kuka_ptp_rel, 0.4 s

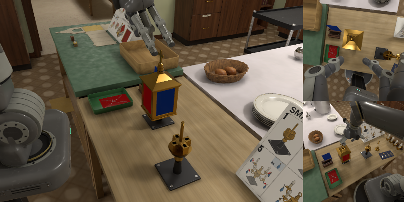R joints 2 -13 25 109 -15 79 74, 441 212 1169, 26 14 -96, 27 -96 -7, 52, tips 0 -39 176, 30 124 157, 0 37 178, -30 124 157. Torso joints 669. Camera 248 -574 1456, 23 79 -56, 96 -26 2

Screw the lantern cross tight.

END
